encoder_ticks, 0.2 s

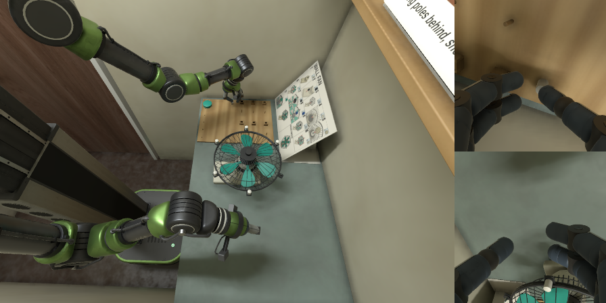R joints -11 -3 125 -14 -65 -158, 544 -158 236, 34 6 -94, -93 18 -32, 30, tips 0 -24 146, 12 23 147, -12 23 147. L joints 33 29 60 -18 -113 -23, 517 548 62, 16 17 -97, -97 -16 -19, 14, tips 0 16 145, 12 -15 147, -12 -15 147. Torso joints 708. Base. Camera 498 -269 877, -1 51 -86, 100 3 0
1927,2011,3476,1886,1314,252,30,0,-24,146,12,23,147,-12,23,147,2420,2375,2730,1839,768,1782,14,0,16,145,12,-15,147,-12,-15,147,708,0,0,2048

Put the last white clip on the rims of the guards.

1927,2011,3475,1887,1314,251,30,0,-24,146,12,23,147,-12,23,147,2438,2408,2687,1777,752,1666,14,0,16,145,12,-15,147,-12,-15,147,708,0,0,2048
